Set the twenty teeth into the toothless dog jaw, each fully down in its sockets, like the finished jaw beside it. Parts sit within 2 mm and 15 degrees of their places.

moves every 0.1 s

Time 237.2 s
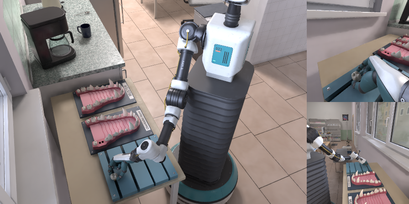C544 R452782421463580453417494555017t515525624i515570625m507545564r490542558l478541552e529730498

hold
Rt500505499i501494499
Rt500502500i501498500
Rt500499500i500501500
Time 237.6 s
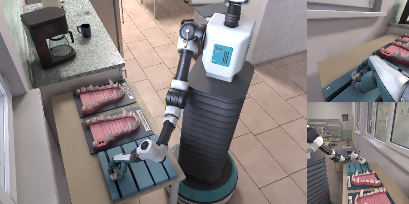C544 R452782421463580453417494555017t515525624i515570626m507545564r490542558l478541552e529730498

Rt500497500i500503500
Rt500495500i500504500
Rt499492500i500505500m500499504r500500502l500499502
Rt499492500i500503500m500500506r500500504l501497503
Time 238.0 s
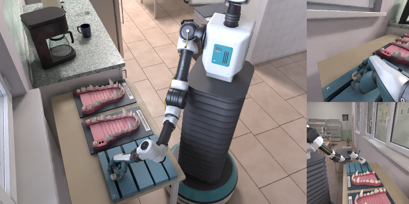C544 R452782421463580453417494555023t516521624i515575626m507544565r490542558l478541552e529730498

Rt499493500m500500506r500499503l501499505
R502498501t498495500m500500505r500500502l500500504
R502495501t498496500m500499504r500500502
R501492501r500500502l500500502
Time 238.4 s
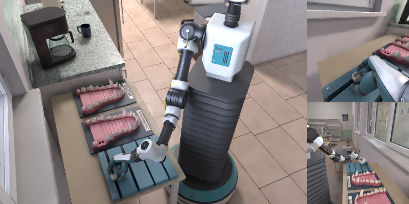C544 R453782421463580453417494555030t515515624i515576626m507544573r490542562l478540557e529731499

R501486500t499500500r500500502
R501481500t500503500r500500502l501500501
R501476500l501500501
R501474501t501503500r500499501
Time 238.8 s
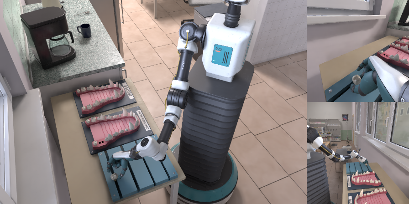C544 R452776421463580453417494555028t514516624i515576626m507543574r490542564l479539559e530731499

R501473501r500499501
R502472501
R501473501r500499501
R501475500
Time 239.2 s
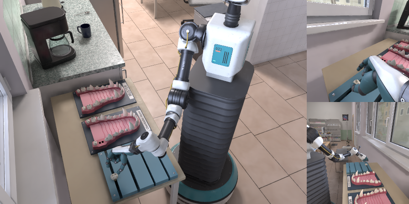C544 R453766421464580453417494555027t515518624i515576626m507543574r490540565l479539559e531732499

R501482500
R501489500
hold
hold
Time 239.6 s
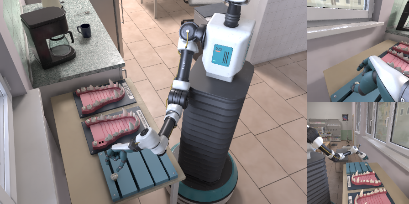C544 R452761421463580453417494555027t515518624i515576626m507543574r490540566l479539559e531731499

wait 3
Rt500499500i500501500
Rt500494501i500508501
Rt500483502i500518501
Rt500476500i500524499
Rt500478497i500520497
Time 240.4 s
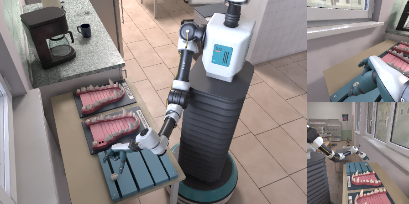C544 R452762421463580453417494555059t515497626i515599626m507543574r490540566l479539559e531731499

hold
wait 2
Rt500499500
hold
R500495501502497499500t500515501i500489501
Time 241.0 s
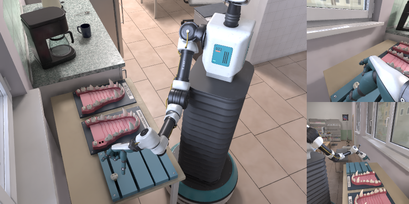C544 R452762421463580453417494555071t515488623i515604624m507543574r490540566l479539559e531731499

R498489502506490497500t500514501i500488501
R496490503510483495500t500512500i500488499
R495500503514477494500t500507496i500488489
R496512501517474494500t501511489i501487483
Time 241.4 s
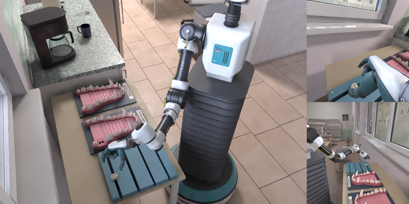C544 R451760422477587457407494537046t515504623i515587622m507543574r490540566l479539559e529732500

R497517500518473495500t501511483i501490485
R499519498519473497500t500506489i501497493
R500519498519473499500t500504493i500499498
R500519497519472500500t499502499i500498499
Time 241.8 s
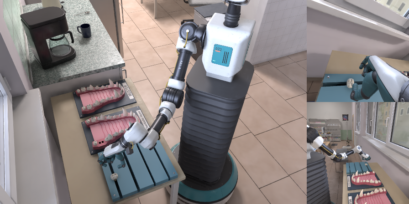C544 R451768422495597475400495501030t516515608i516577608m507543574r490540566l479539559e524730500

R500519498519472502500t500502498i500499500
R501519499516476503500t500501500i500498500
R502518499512482503500t501500499i500501500
R502514500507489502500t500500499i500501500
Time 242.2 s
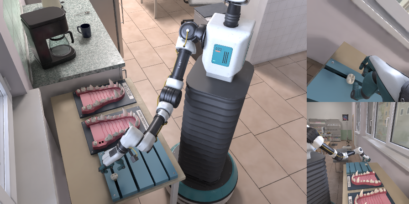C544 R451776422498600495405496468027t516517607i516576607m507543574r490540566l479539559e521728499

R502508500504494501500
R501502500
hold
hold
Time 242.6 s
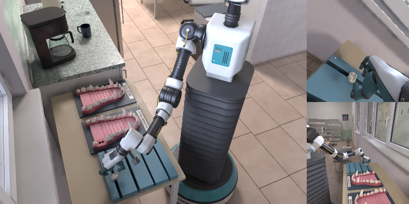C544 R451779422497600499407497463028t516517606i516577607m507543574r490540566l479539559e521727498

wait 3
R502506500500500501500t500502500i500499500
R502515500t500503500i500497500m500500499r500500499l500500499
R502518500m500501500r500501500l500499500
R501513501l500500499
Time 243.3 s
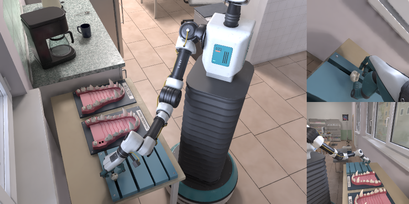C544 R451784422497600499407496463024t516520606i516574607m507543573r490540565l479539559e521727498

R501506501t501503500i501496500m500500501r500500501l500500501
R501502501t501503500i501495500
R501500501i501495500
R501499500t500502500i500495500
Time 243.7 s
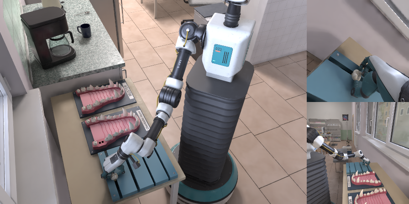C544 R451786422496600499407496463019t517522606i517569607m507544574r490540566l479539560e520726497

Rt500501500i500495500
Rt500499500i500499500
Rt500502499i500498499m500500498r500500498l500500498
Rt500503499m500500497r500500497l501500497
Rt501505499i501496499m500500497r500500497
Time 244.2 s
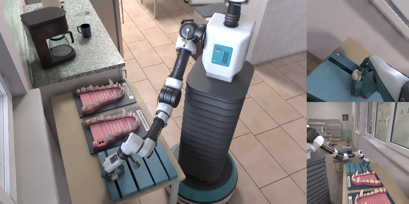C544 R451786422496600499407496463017t517523606i517567607m507544573r490540565l479539558e520726497

Rm500500497r500500497l501501497
R501496501m500500497r500500497
R501492501t500503499m500500497r500500497l500500498
R501481501500499500500m500500497r500500497l500500498
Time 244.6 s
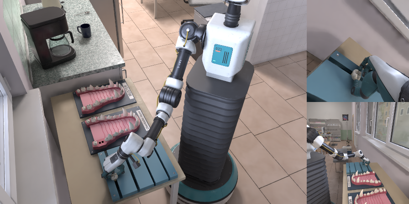C544 R451785422496600499407496463016t517524607i518568608m507544569r490540561l479540555e520727498

R500472504500496500500
R495471514500486500500m500500497r500501498l500501498
R489478526500475500500
R484487536500466500500
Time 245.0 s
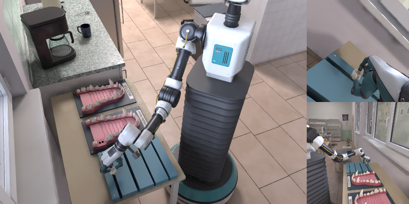C544 R449777427497600498414497448016t517524607i518568608m507544565r490541558l479541553e519732505

R482492539500462500500m500501499r499501499l500501499
R482496541500460500500
R482497541500459500500
R482498541500459500500
